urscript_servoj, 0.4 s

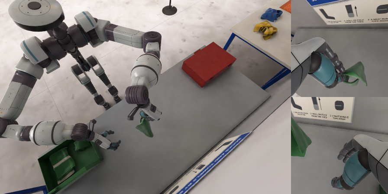R joints 100 54 -92 109 61 -43 78, 732 -105 989, -7 50 -86, 100 -1 -9, 60, tips 21 18 153, 30 98 154, 6 98 155. L joints 113 32 -76 83 72 -106 87, 812 138 1202, -25 -22 -94, -70 -63 34, 0, tips 20 -39 152, 30 -59 154, 5 -56 153. Torso joints 499. Base. Camera 1030 34 1988, -38 20 -90, 59 80 -7
servoj([1.7456, 0.9386, -1.6135, 1.9041, 1.0620, -0.7502, 1.3606]) # right
rq_move(126) # right
set_thumb([0.021, 0.018, 0.153]) # right
set_index([0.030, 0.098, 0.154]) # right
set_middle([0.006, 0.098, 0.155]) # right
servoj([1.9708, 0.5624, -1.3285, 1.4420, 1.2589, -1.8416, 1.5253]) # left
rq_move(255) # left
set_thumb([0.020, -0.039, 0.152]) # left
set_index([0.030, -0.059, 0.154]) # left
set_middle([0.005, -0.056, 0.153]) # left
set_torso([0.499])
set_base([0.000, 0.000, 0.0000])

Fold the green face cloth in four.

set_index([0.030, 0.099, 0.154]) # right
set_middle([0.006, 0.098, 0.154]) # right
set_thumb([0.024, -0.069, 0.142]) # left
set_index([0.028, -0.040, 0.144]) # left
set_middle([0.006, -0.050, 0.149]) # left
